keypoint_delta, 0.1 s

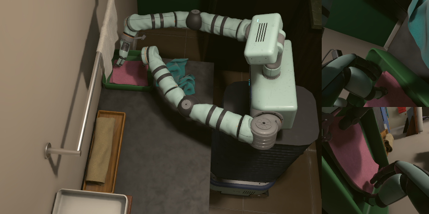R -183 1439 998, -45 89 -9, -9 -14 -99, 24, tips 13 21 105, 18 57 105, 3 57 105. L -60 1440 999, -31 95 -4, -9 -7 -99, 24, tips 13 -21 105, 18 -58 105, 3 -58 105. Base. Camera 1471, 1 89 46, 100 -2 0

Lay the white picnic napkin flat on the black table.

R501489498501502515499499487t500492500i500508500m500508500 L499488498500500489503500517t500508500i500492500m500492500 B500500500
